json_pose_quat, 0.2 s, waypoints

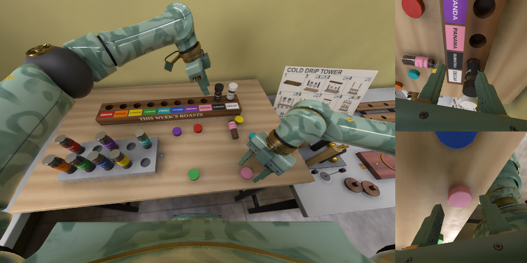R 293 -165 35, -24 34 -91, -82 -57 0, 53. L 583 -35 127, -5 -39 -92, 100 -7 -3, 44. Base. Head 0 56. Camera 161 0 452, 56 0 -83, 0 -100 0
{"right": {"position": [0.293, -0.165, 0.035], "rotation": [0.099, -0.865, 0.454, 0.188], "gripper": 0.053}, "left": {"position": [0.583, -0.035, 0.127], "rotation": [0.129, 0.716, 0.668, -0.157], "gripper": 0.044}, "base": [0.000, 0.000, 0.000], "head": [-0.003, 0.977]}

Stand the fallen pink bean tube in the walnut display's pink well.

{"right": {"position": [0.293, -0.165, 0.022]}, "left": {"position": [0.572, -0.041, 0.121], "rotation": [0.120, 0.663, 0.724, -0.146]}}
